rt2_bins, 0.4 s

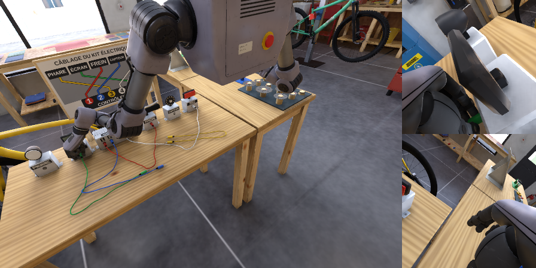R 398 -330 213, -1 2 -100, 100 0 -1, 96, tips 15 -12 123, 26 106 124, 5 106 125, -16 106 122, -40 102 103. L 454 582 48, 0 0 -100, 4 -100 0, 6, tips 13 -35 124, 21 -56 126, 5 -56 125, -12 -43 56, -28 -40 51. Base. Camera -454 428 672, 66 -41 -63, -58 -81 -7

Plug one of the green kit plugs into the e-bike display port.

0 128 128 128 128 128 128 0 128 128 128 128 128 128 128 128 128 128 128 128 128 128 128 132 128 129 128 128 128 255 128 125 127 128 130 127 128 130 127 128 128 128 128 128 128 128 128 128
